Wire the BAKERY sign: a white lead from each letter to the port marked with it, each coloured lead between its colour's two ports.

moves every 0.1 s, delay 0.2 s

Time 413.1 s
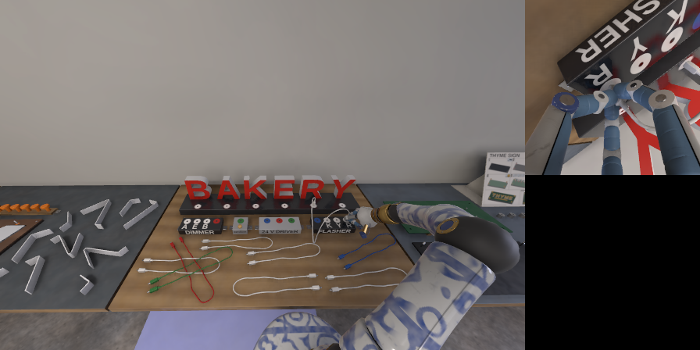C535 R604667392472578556458438566001t500498641i511504645m489505645e593572297

Rm528490481
Rt500502499i478493486m521491486
R499504500t500501499i492498496m508497496
R500501500500500500500t500499500i500500501m500500501
R500501500t500499500i501500500m500501500
R500501500t500498500i501501500m499501500
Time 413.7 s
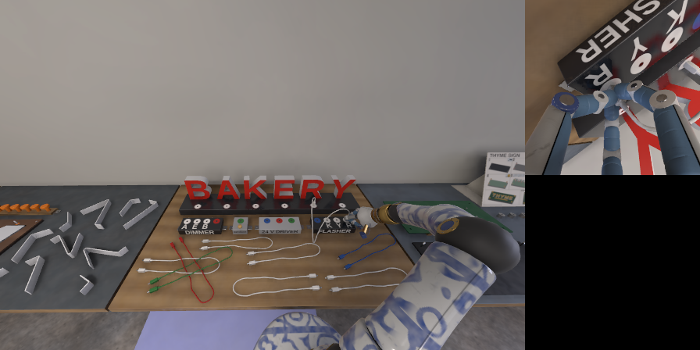C535 R604667391472578556458438566002t500498641i511504645m488506646e593572296

Rt500497500i501501499m499501499
R500500500t500492502i505503500m496503500
Rt500488504i506505501m494504500
R500500500t500488504i505505501
R500499499t500491503i502503501m498502500
R501497498t500494502
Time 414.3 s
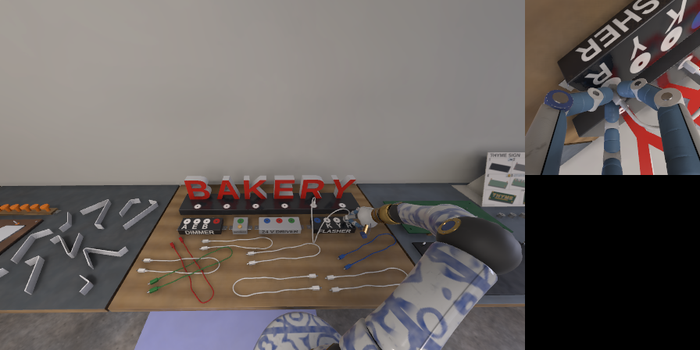C535 R604666391471578556458438566015t500490643i516507646m484508646e593571296

R502494495
R504490493
R506483489
R508476484
R511467478
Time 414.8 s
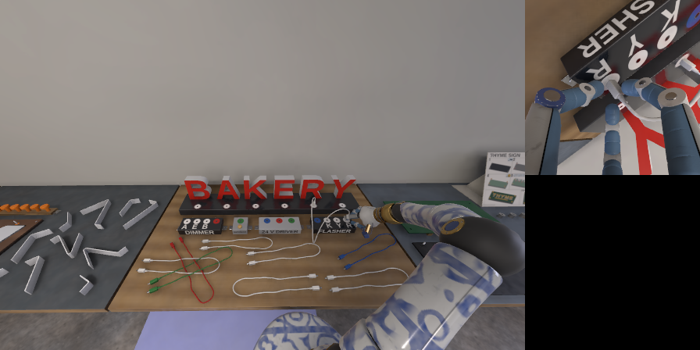C535 R605663389472578556458438566025t500480646i518510646m482510646e592569294

R512461474499502500500
R509465476491511497500
R504475480483522494500
R499483484479528493500
R496488485477531495500
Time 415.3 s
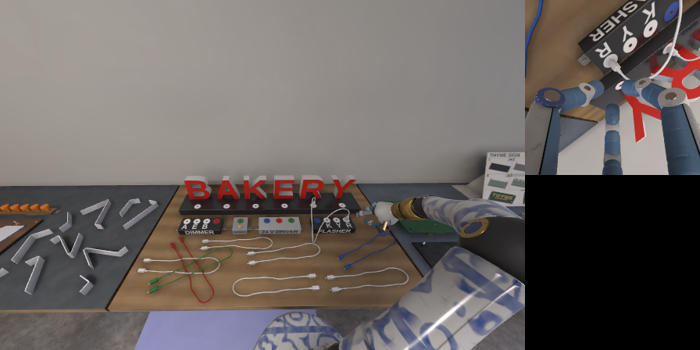C535 R610647379476581554462441571025t500480646i518510646m482510646e584557286

R495493486476532497500
R493498488475532499500
R493502490475532502500
R493504490475532505500
R493506491476532508500
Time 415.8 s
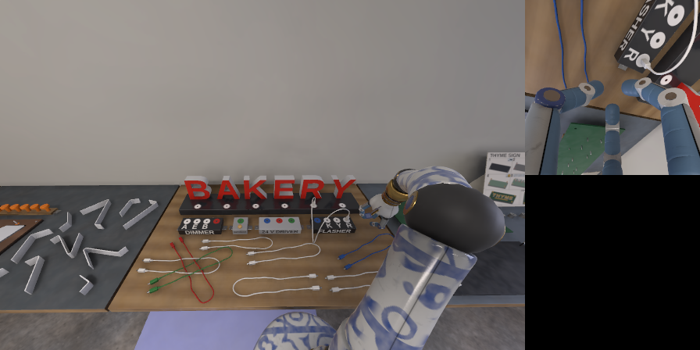C535 R609641369503598522506478597025t500480646i518510646m482510646e564550294

R493508491477531510500
R493510491479531512500
R493511490480531515500
R494513490483531518500
R495515491485531519500
